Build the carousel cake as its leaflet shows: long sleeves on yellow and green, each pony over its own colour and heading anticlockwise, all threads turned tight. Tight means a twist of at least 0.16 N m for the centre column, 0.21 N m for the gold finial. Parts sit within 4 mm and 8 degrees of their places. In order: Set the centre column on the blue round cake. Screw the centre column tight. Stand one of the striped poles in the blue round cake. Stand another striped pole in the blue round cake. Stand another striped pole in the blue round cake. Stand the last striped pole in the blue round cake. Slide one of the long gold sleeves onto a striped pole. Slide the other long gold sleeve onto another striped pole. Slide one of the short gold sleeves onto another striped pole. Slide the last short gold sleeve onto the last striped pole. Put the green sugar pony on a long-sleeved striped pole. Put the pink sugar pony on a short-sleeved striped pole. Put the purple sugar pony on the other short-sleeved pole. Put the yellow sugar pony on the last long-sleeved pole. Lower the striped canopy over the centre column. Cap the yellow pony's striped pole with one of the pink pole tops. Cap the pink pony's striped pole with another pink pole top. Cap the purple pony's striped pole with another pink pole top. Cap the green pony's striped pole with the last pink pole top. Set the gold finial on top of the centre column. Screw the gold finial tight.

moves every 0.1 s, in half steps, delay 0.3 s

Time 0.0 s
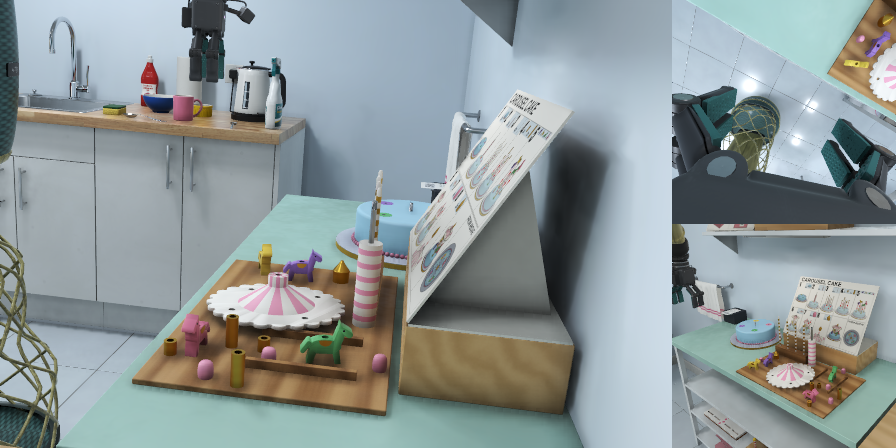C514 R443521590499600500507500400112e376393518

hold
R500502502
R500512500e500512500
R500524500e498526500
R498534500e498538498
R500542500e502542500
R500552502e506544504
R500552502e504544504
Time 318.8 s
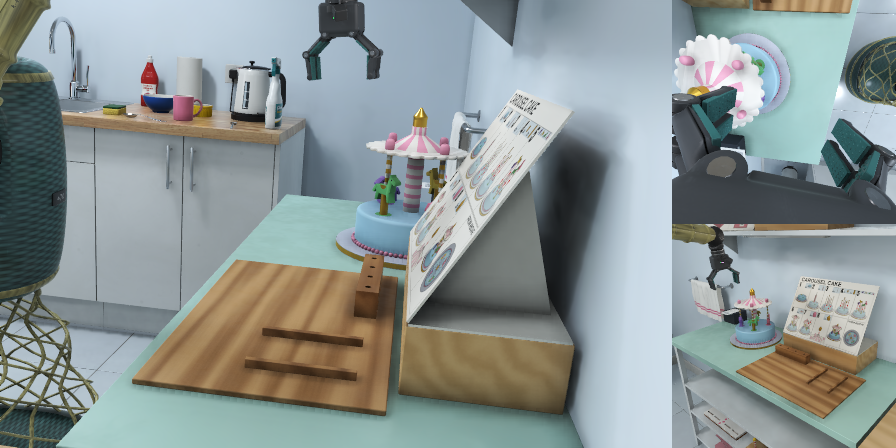C514 R509517605510600499407510534112e386446582

R500500500
hold
hold
R500500500
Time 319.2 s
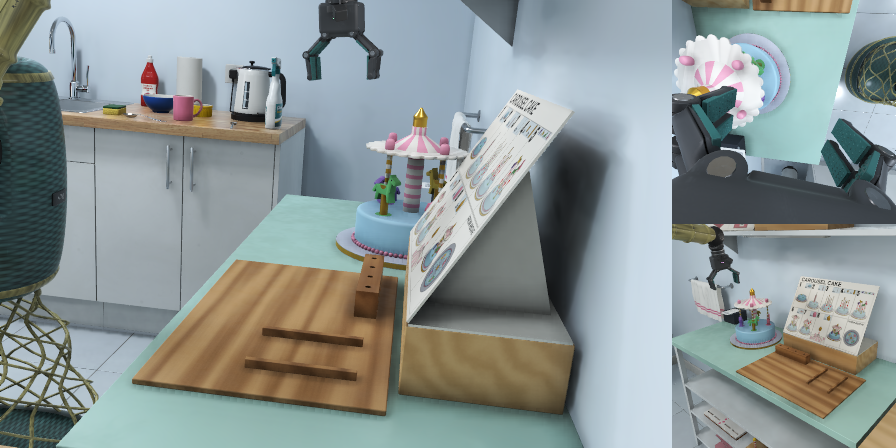C514 R509517605510600499407510534112e386446582

hold
hold
hold
hold
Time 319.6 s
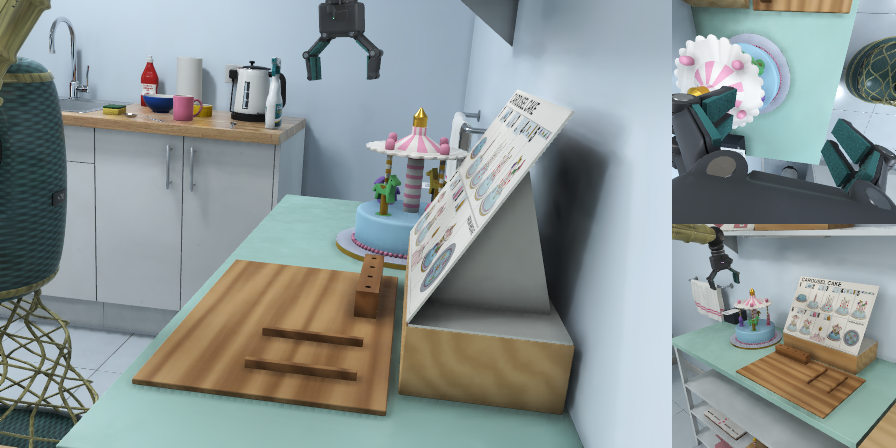C514 R510517605510600499407510534112e386446582

done
